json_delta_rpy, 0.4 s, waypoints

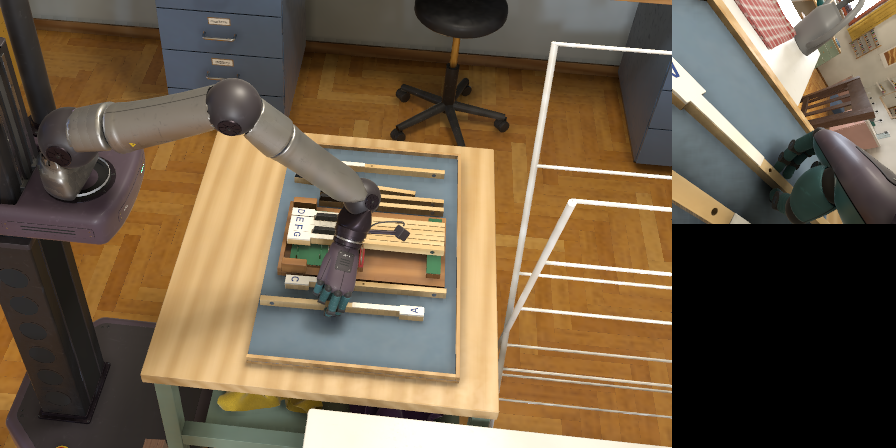R 576 -68 27, -28 -1 -96, 3 -100 1, 18, tips 14 30 124, 23 63 125, 7 63 125, -10 40 66, -22 39 60. Base. Camera 685 -1218 1456, -6 69 -72, 99 11 2

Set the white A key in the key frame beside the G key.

{"arm": {"position": {"x": -0.1, "y": 0.1, "z": -0.1}, "grip": 0.09, "thumb": {"thumb_x": 1.0, "thumb_y": 4.0, "thumb_z": 0.0}, "index": {"index_x": 0.0, "index_y": -6.6, "index_z": 0.1}, "middle": {"middle_x": 0.0, "middle_y": -7.1, "middle_z": 0.1}, "ring": {"ring_x": 0.0, "ring_y": -0.1, "ring_z": 0.0}, "little": {"little_x": 0.3, "little_y": 0.0, "little_z": 0.0}}}
